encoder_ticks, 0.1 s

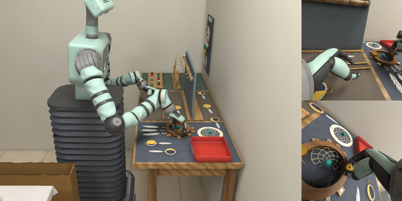R joints 27 39 -31 111 45 -109 102, 486 -244 35, 1 0 -100, 91 -42 1, 16, tips 14 24 104, 20 53 106, 5 52 105. L joints -1 13 -34 130 18 -69 89, 368 15 75, 18 -72 -67, -97 -24 0, 15, tips 13 -20 104, 13 -58 105, 5 -36 62. Torso joints 265. Base. Camera 345 -1509 798, 0 91 -42, 100 0 0
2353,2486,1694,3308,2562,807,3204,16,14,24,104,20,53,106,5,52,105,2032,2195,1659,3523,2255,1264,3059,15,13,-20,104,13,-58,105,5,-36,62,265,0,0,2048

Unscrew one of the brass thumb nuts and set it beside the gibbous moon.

2363,2630,1650,3314,2623,1127,2856,2,15,47,95,18,40,101,4,41,100,2032,2195,1659,3522,2255,1265,3059,15,13,-20,104,13,-59,105,5,-36,62,266,0,0,2048
